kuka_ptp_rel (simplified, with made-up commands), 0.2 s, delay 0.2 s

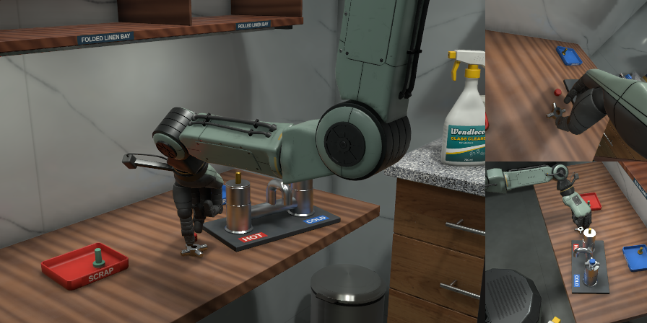R joints 9 -1 90 -34 -74 69, 501 -170 50, 0 0 -100, 29 -96 0, 22, tips 20 28 149, 20 84 150, 8 52 90, -13 48 80. Torso joints 817. Camera -122 720 517, 48 -83 -29, -87 -49 -1

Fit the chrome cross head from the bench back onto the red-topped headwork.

PTP_REL {A1 -0.12, A2 0.29, A3 -2.32, A4 -0.49, A5 1.42, A6 1.61}
GRIP(21.7)
